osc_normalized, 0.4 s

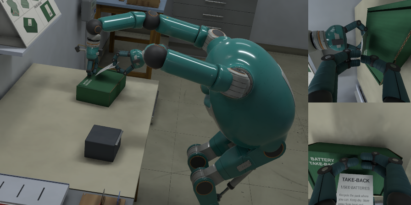R 679 -120 72, 1 0 -100, -16 -99 -1, 4, tips 0 -11 129, 12 10 130, -12 10 130. L 578 -82 148, 91 -13 -40, -39 12 -92, 0, tips 0 8 129, 12 -4 130, -12 -4 130. Base. Camera 555 1821 972, -9 -88 -46, -99 4 11

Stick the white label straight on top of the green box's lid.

[0.000, 0.000, 0.000, 0.000, 0.000, 0.000, 0.92, 0.000, 0.000, 0.000, 0.000, 0.004, 0.007, 0.000, 0.000, 0.008, -0.004, 0.001, 0.007, -0.024, -0.078, 0.000, 1.00, 0.000, 0.000, 0.000, 0.000, 0.000, 0.000, 0.000, 0.000, 0.000, 0.000, 0.000, 0.000]
